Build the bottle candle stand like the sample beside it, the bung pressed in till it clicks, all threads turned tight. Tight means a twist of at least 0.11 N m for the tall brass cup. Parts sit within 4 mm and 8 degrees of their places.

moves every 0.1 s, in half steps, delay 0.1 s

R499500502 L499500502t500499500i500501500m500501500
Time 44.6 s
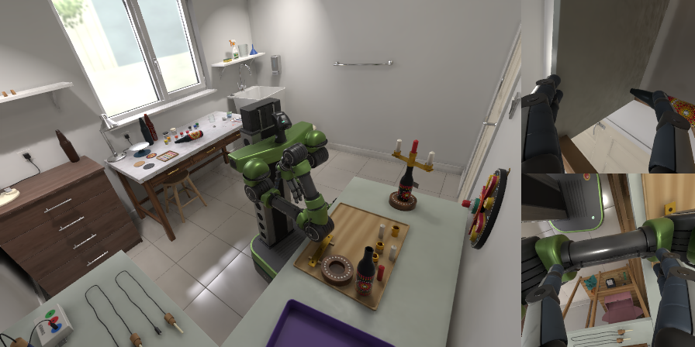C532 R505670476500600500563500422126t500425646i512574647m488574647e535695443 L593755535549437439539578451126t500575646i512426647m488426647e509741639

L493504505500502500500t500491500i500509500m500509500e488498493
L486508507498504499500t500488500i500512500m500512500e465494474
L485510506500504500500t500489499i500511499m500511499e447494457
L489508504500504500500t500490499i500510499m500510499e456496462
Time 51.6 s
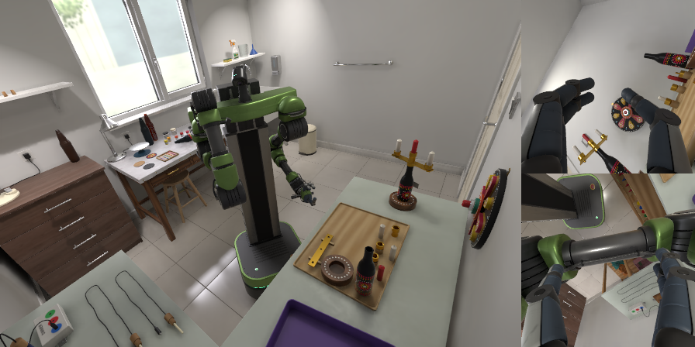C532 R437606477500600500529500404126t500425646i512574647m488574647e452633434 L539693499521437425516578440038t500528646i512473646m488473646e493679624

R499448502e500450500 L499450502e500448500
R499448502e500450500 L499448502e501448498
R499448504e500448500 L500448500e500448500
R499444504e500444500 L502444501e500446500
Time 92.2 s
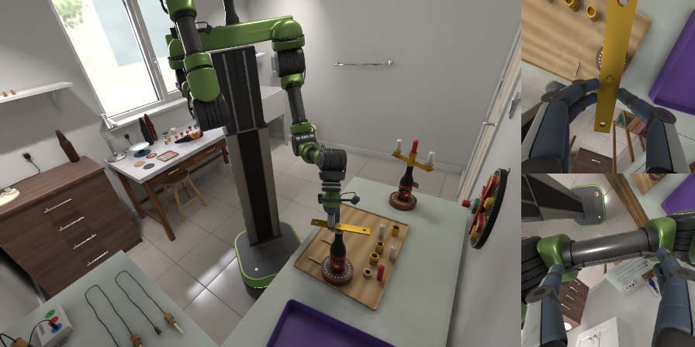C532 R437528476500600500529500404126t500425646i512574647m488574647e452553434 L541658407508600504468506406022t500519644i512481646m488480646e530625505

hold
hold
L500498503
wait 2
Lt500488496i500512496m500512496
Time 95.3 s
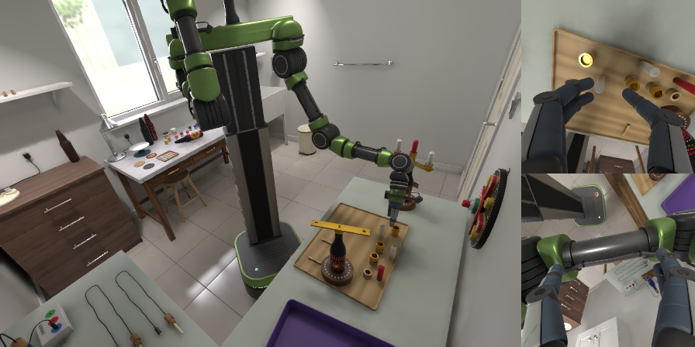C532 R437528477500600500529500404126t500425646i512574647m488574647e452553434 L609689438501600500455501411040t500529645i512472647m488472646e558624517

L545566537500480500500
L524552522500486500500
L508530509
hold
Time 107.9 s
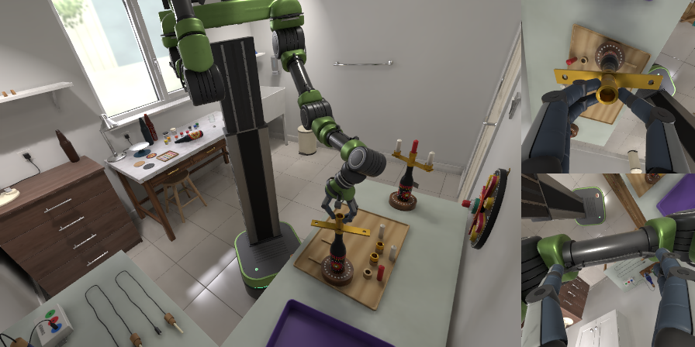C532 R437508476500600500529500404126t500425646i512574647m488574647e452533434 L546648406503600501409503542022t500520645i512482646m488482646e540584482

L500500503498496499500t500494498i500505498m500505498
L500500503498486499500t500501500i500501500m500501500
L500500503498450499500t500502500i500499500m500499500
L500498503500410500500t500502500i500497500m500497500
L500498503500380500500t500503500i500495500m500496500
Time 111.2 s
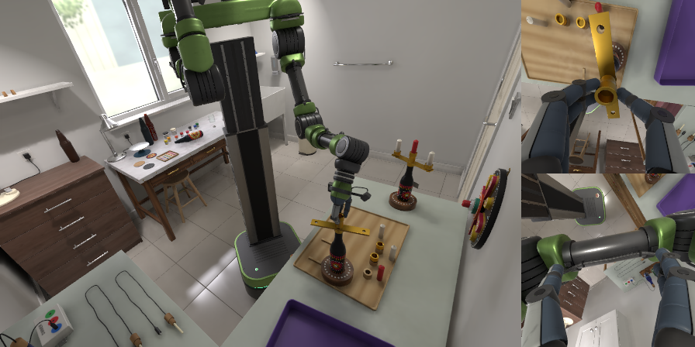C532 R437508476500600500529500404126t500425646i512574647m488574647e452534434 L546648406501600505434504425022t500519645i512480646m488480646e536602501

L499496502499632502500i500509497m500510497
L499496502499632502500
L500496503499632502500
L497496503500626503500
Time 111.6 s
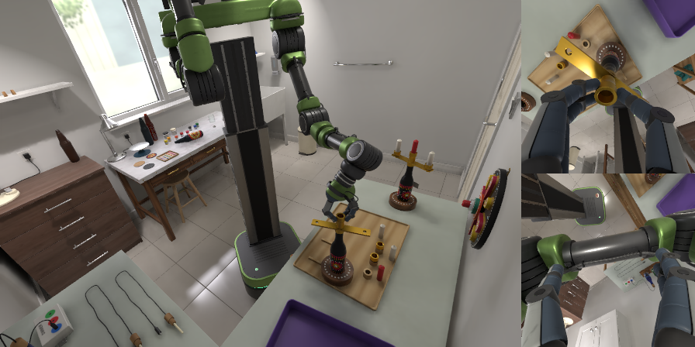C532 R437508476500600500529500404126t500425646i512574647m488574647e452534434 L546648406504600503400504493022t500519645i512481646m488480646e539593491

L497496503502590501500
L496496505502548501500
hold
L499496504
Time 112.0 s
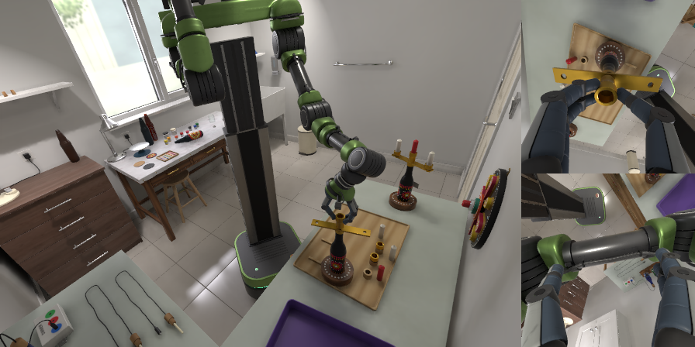C532 R437508476500600500529500404126t500425646i512574647m488574647e452533434 L546648406504600501408503540022t500519645i512481646m488480646e540585483

hold
hold
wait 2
L502494501
hold
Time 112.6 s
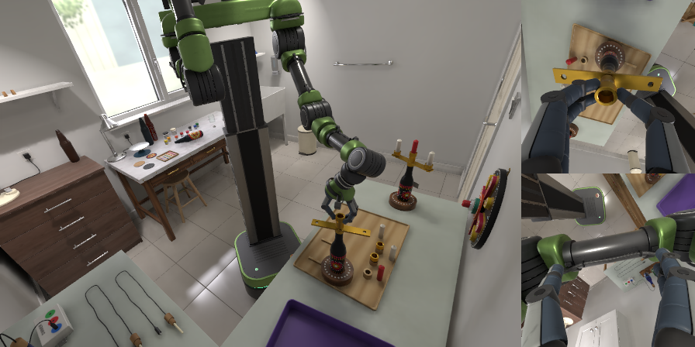C532 R437508476500600500529500404126t500425646i512574647m488574647e452533434 L545648406504600501409503541022t500519645i512481646m488480646e540584483

hold
hold
hold
L499496504500496500500t500492498i500506498m500507498
L497496503500486500500t500497499i500502499m500503499
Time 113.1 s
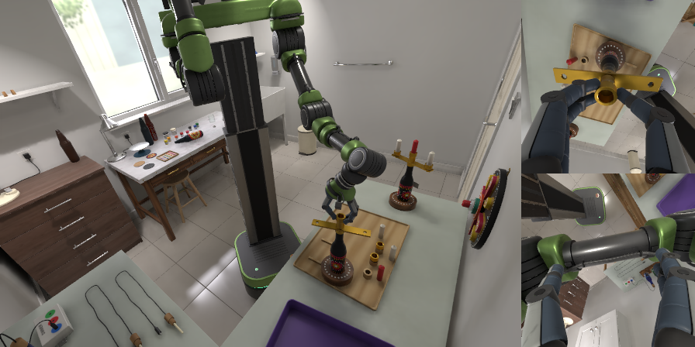C532 R437508476500600500529500404126t500425646i512574647m488574647e452533434 L546648406504600501409503541022t500519645i512481646m488480646e540584482

L499496502498450499500t500501500i500499500m500499500
L499496502498410499500t500502500i500498500m500498500
L500496503498380499500t500503500i500497500m500497500
L499498504499368502500i500497500m500497500
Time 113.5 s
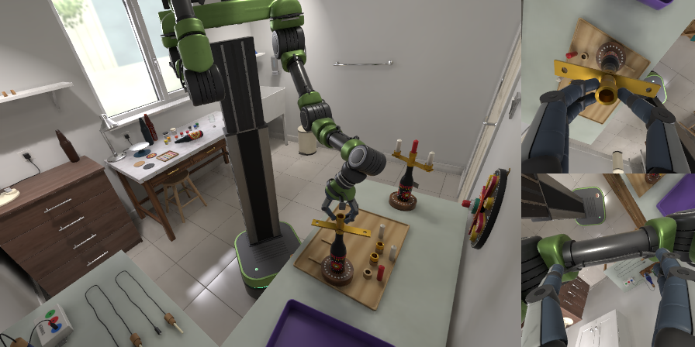C532 R437508476500600500529500404126t500425646i512574647m488574647e452533434 L546648405504600502402504519026t500521645i512479646m488478646e540588486

L499498504499366502500m500498500
L499498504499366502500t500500499
L500498503499366502500
L499498502499366502500
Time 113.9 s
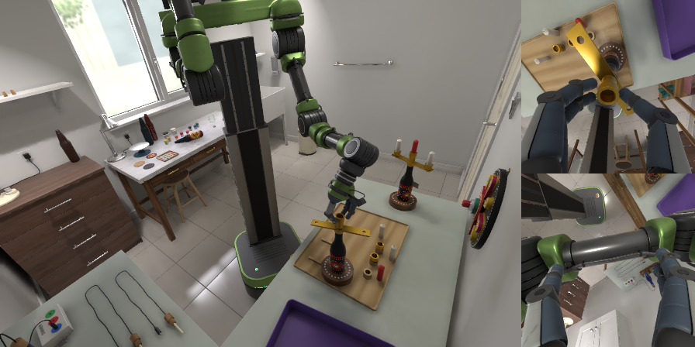C532 R437508477500600500529500404126t500425646i512574647m488574647e452534434 L546648406502600504412504453031t500524645i512477646m488476646e538598497

L499498502497364500500
L499498502498372499500
L499498502497408500500t500501500
Lt500501501i500499500
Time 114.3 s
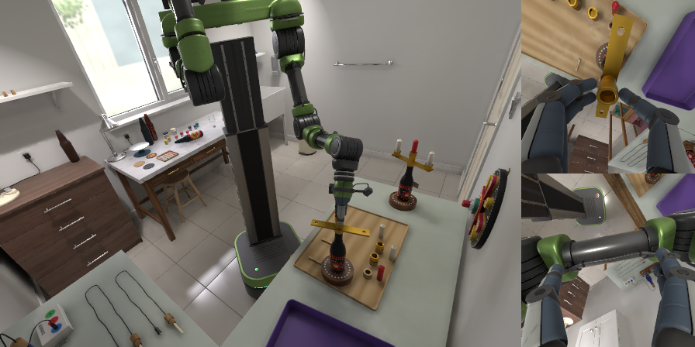C532 R437508476500600500529500404126t500425646i512574647m488574647e452534434 L546648406498600504480504402031t500524644i512476646m488476646e533604505

hold
Lt500501501
Lt500501500
Lt500501500
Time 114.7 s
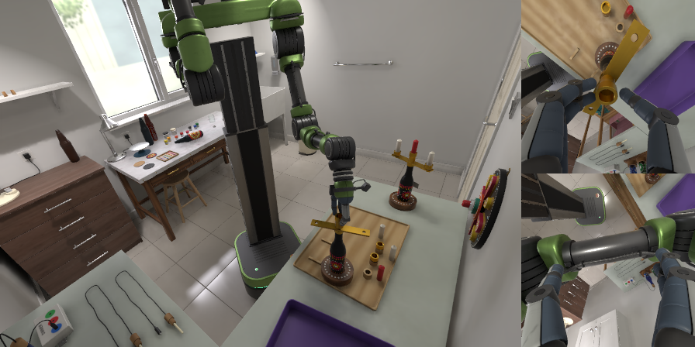C532 R437508476500600500529500404126t500425646i512574647m488574647e452534434 L546648405497600503501503400032t500525645i512476646m488476646e532605506

hold
hold
L497500503
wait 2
Lt500495500i500504500m500504500
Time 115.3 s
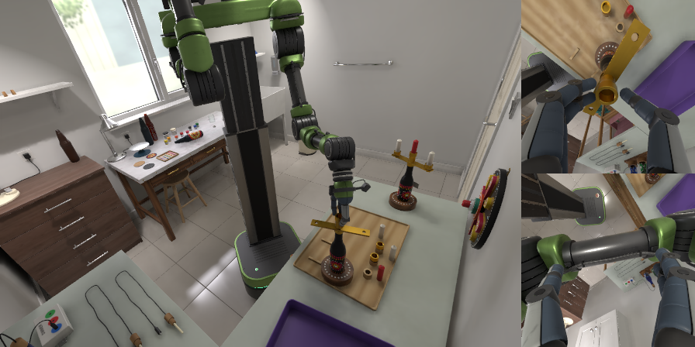C532 R437508476500600500529500404126t500425646i512574647m488574647e452534434 L546648405497600503501503400033t500526645i512476646m488476646e532605506

L499498504500504500500
L499498504500510500500t500495500i500504500m500504500
L499498504500520500500t500495500i500504500m500504500
L500498503501554498500t500501500i500504500m500501500
L499500502501590498500t500498499i500501500m500501500
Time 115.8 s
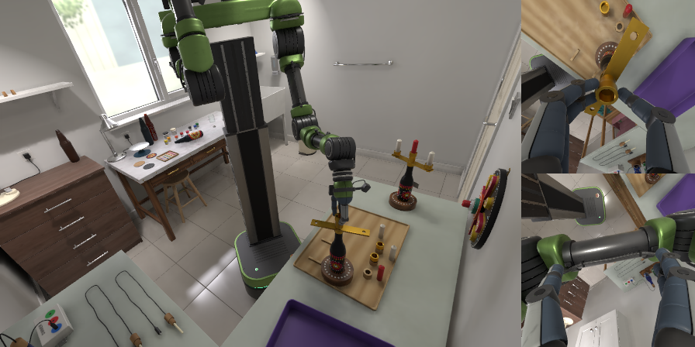C532 R437508476500600500529500404126t500425646i512574647m488574647e452534434 L546648406497600503497503400026t500522646i512479646m488479646e532605506

L499500502500618500500t500492497i500504498m500505498
L499498502499630502500t500487495i500507497m500508497
L499496502499632502500t500487495i500509497m500509497
L499496502499632502500t500488496
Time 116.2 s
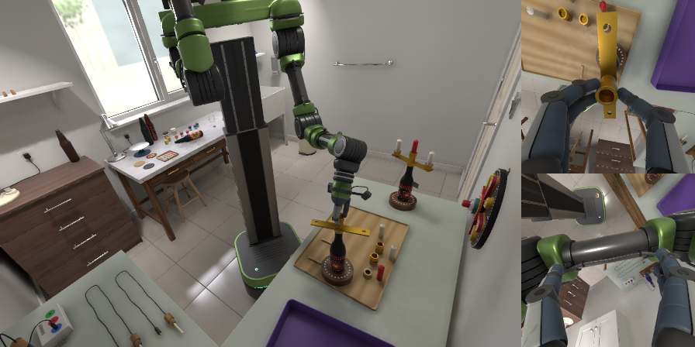C532 R437508476500600500529500404126t500425646i512574647m488574647e452534434 L546648406500600505449504414023t500520645i512481646m488480646e536602502

L499496502499632502500
L499496502499634502500
L499496504500634500500
L497496503502626501500
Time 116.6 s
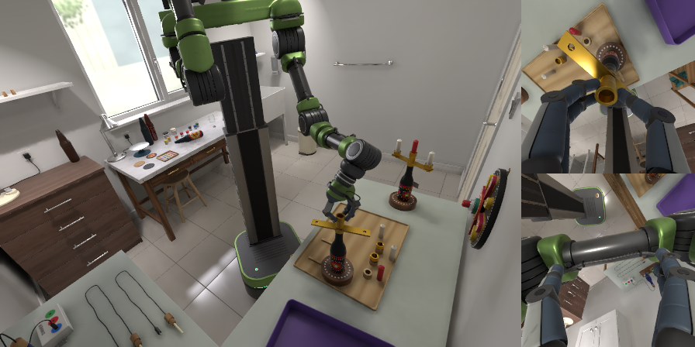C532 R437508476500600500529500404126t500425646i512574647m488574647e452534434 L546648406503600503401504484022t500519644i512481646m488480646e540594491

L496496505502590501500
hold
hold
hold
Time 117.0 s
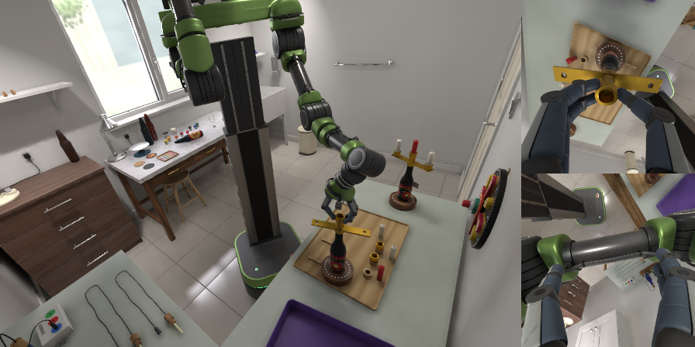C532 R437508476500600500529500404126t500425646i512574647m488574647e452534434 L545648406504600501409503540022t500519644i512481646m488480646e540585483

hold
L500496503
hold
hold
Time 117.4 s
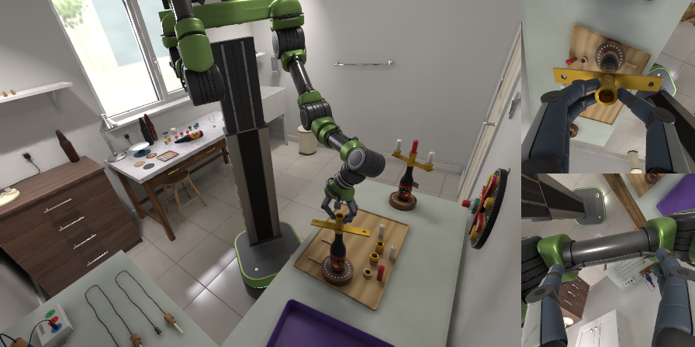C532 R437508476500600500529500404126t500425646i512574647m488574647e452533434 L545648406504600501409503541022t500519645i512481646m488480646e540585483

L502494501
hold
hold
hold
hold
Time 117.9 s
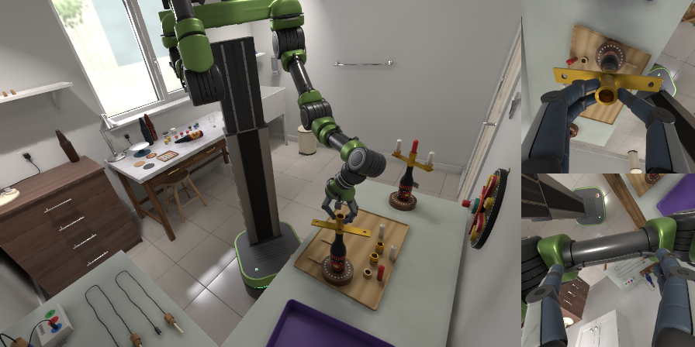C532 R437508476500600500529500404126t500425646i512574647m488574647e452533434 L546648406504600501409503541022t500519645i512481646m488480646e540584482

L499494504500496500500t500494499i500505499m500505499
L499496504500486500500t500501500i500501500m500501500
L499496502500450500500t500501500i500499500m500499500
L499496502498410499500t500502500i500497500m500497500
L500498503500380500500t500502500i500496500m500496500
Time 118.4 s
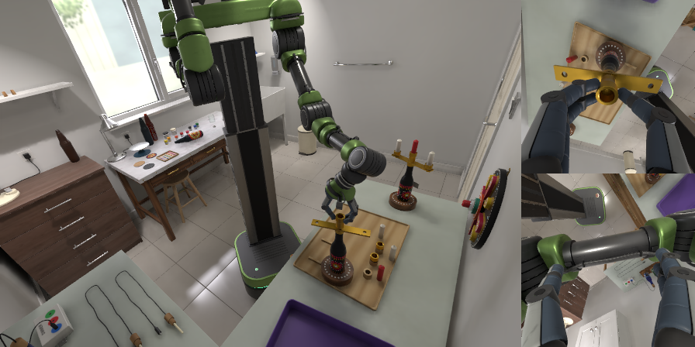C532 R437508476500600500529500404126t500425646i512574647m488574647e452533434 L546648406504600502406503533025t500522645i512480646m488480646e540585484

L499498504499368502500
L500498503499366502500t500501499m500499500
L500498503499366502500
L499498502499366502500
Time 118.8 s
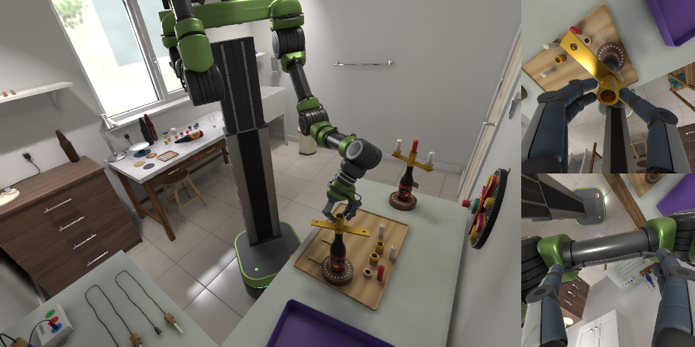C532 R437508476500600500529500404126t500425646i512574647m488574647e452534434 L546648406502600504407504462031t500524645i512477646m488476647e539596494

L497500503497366500500
L497498503498364499500
L499498502498372499500
L499496502497408500500t500501501i500499500m500499500
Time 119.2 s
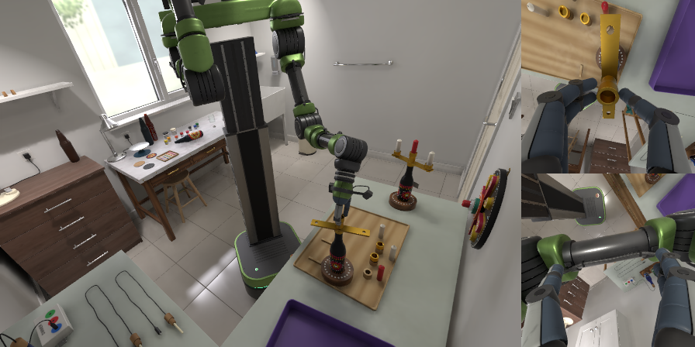C532 R437508476500600500529500404126t500425646i512574647m488574647e452534434 L546648406499600505461504408031t500524644i512476646m488476647e535603504

L497498500
Lt500501501
Lt500501500
hold
